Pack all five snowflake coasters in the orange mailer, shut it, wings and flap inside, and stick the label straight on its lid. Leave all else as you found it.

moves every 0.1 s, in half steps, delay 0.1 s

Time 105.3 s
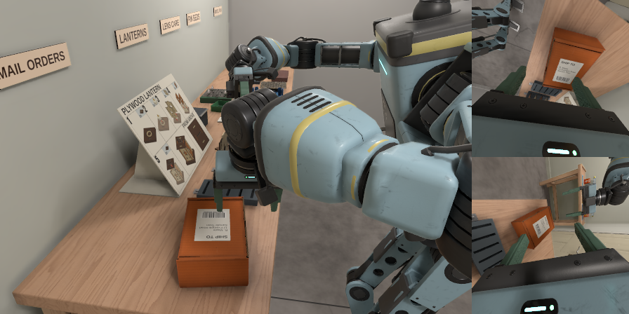C527 R503572448502550413502413450090e557549549 L502589381497594534400497497091e554538303

hold
hold
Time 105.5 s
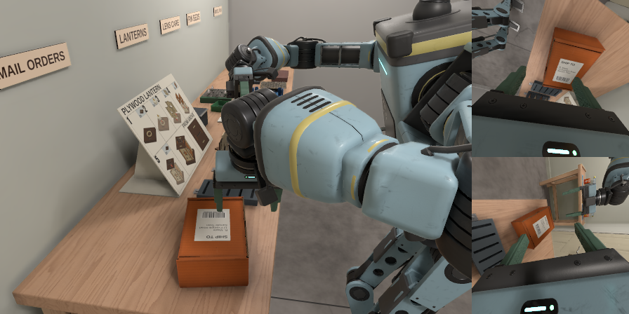C527 R502572448502550413502413450090e557549549 L502589381497594534400497497091e554538303

done
